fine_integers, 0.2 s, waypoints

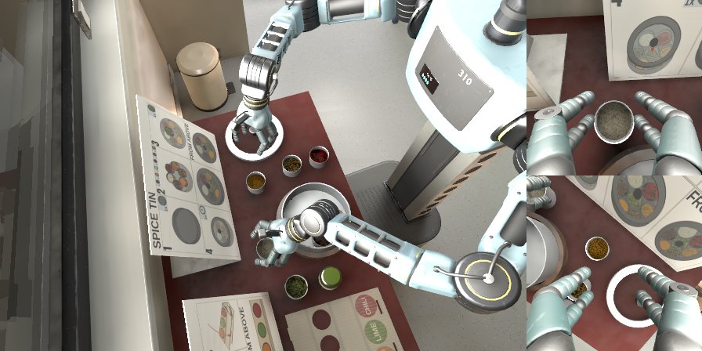R 552 -124 146, 20 14 -97, 56 -83 0, 61, tips 19 -38 131, 19 38 131, -19 39 131, -19 -38 131. L 624 140 54, 62 -11 -78, -17 -99 0, 52, tips 19 35 131, 19 -34 131, -19 -35 131, -19 35 131. Base. Camera 632 345 910, -8 -42 -90, -94 33 -7
55177,-12365,14625,-29103,-8933,-3645,6055,1858,-3843,13117,1857,3831,13098,-1857,3870,13138,-1857,-3801,13054,62350,14028,5354,28995,-2431,10235,5210,1856,3451,13128,1857,-3379,13111,-1857,-3508,13097,-1857,3522,13130,0,0,0

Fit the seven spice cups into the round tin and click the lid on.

55186,-12357,14620,-29101,-8932,-3650,6088,1858,-3817,13117,1857,3866,13099,-1857,3794,13099,-1857,-3834,13055,62327,14032,5878,29000,-2434,10236,1576,1856,1851,12828,1857,-978,12511,-1857,-908,12497,-1857,922,12530,-9,13,0
